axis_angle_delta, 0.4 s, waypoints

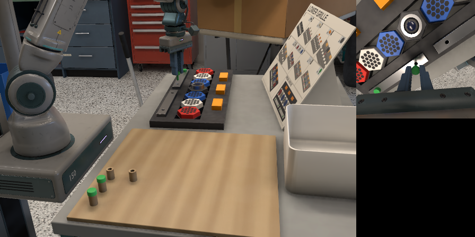R 348 398 906, 0 0 -100, -51 -86 0, 16. Camera 624 -801 1276, -21 89 -41, 98 21 -5

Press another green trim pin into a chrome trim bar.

position: 0.0 0.0 -0.2; rotation: 0.84 -0.45 0.32 0.2; gripper: 0.0
